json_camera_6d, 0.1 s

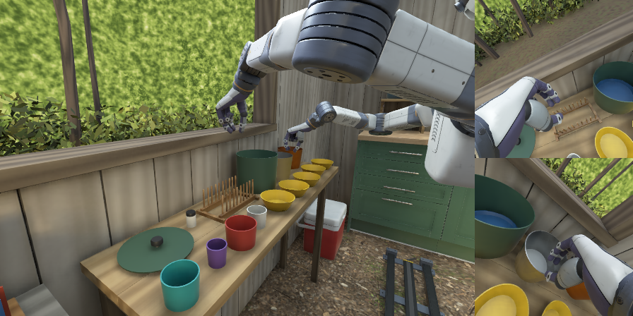R 258 -45 1068, -15 93 33, -81 -31 50, 20, tips 15 29 125, 24 65 126, 6 64 125, -10 40 67, -21 39 60. L -4 -94 719, 15 89 43, 83 13 -55, 20, tips 15 -29 124, 24 -64 125, 6 -64 125, -10 -40 66, -21 -39 60. Base. Camera 362, 0 -97 -24
{"right": {"position": [0.258, -0.045, 1.068], "rotation": [-0.564, 0.192, -0.803, -0.812, -0.305, 0.497], "gripper": 0.020, "thumb": [0.015, 0.029, 0.125], "index": [0.024, 0.065, 0.126], "middle": [0.006, 0.064, 0.125], "ring": [-0.010, 0.040, 0.067], "little": [-0.021, 0.039, 0.060]}, "left": {"position": [-0.004, -0.094, 0.719], "rotation": [0.545, -0.439, 0.714, 0.825, 0.132, -0.549], "gripper": 0.020, "thumb": [0.015, -0.029, 0.124], "index": [0.024, -0.064, 0.125], "middle": [0.006, -0.064, 0.125], "ring": [-0.010, -0.040, 0.066], "little": [-0.021, -0.039, 0.060]}, "base": [0.000, 0.000, 0.000]}

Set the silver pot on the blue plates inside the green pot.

{"right": {"position": [0.259, -0.043, 1.064], "rotation": [-0.564, 0.192, -0.803, -0.813, -0.303, 0.498], "gripper": 0.020, "thumb": [0.015, 0.029, 0.125], "index": [0.024, 0.064, 0.125], "middle": [0.006, 0.064, 0.126], "ring": [-0.010, 0.041, 0.066], "little": [-0.022, 0.039, 0.060]}, "left": {"position": [-0.004, -0.094, 0.719], "rotation": [0.545, -0.439, 0.714, 0.825, 0.132, -0.549], "gripper": 0.020, "thumb": [0.015, -0.029, 0.124], "index": [0.024, -0.064, 0.125], "middle": [0.006, -0.064, 0.125], "ring": [-0.010, -0.040, 0.066], "little": [-0.022, -0.039, 0.060]}, "base": [0.000, 0.000, 0.000]}
